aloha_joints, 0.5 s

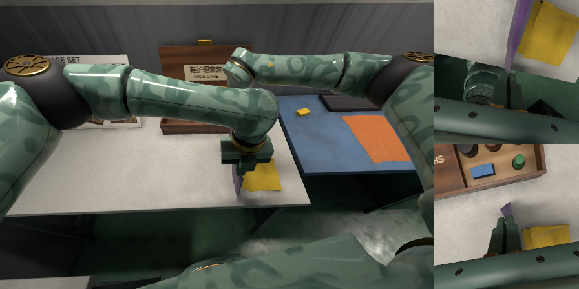R joints 96 35 -94 98 -135 97 46, 542 -159 958, 23 -4 -97, -17 -99 0, 2. L joints 103 -10 -100 93 123 -94 120, 341 -123 958, 0 0 -100, -17 -99 0, 2. Torso joints 319. Base. Head -12 52. Camera 147 -16 1348, 60 -13 -79, -21 -98 0
[1.793, -0.171, -1.747, 1.621, 2.143, -1.646, 2.100, 0.02, 1.675, 0.604, -1.647, 1.715, -2.354, 1.700, 0.795, 0.02, 0.319, 0.000, 0.000, 0.000, -0.210, 0.909]

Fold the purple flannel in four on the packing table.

[1.779, -0.136, -1.758, 1.657, 2.115, -1.632, 2.097, 0.04, 1.661, 0.568, -1.651, 1.686, -2.362, 1.695, 0.806, 0.04, 0.319, 0.000, 0.000, 0.000, -0.209, 0.909]
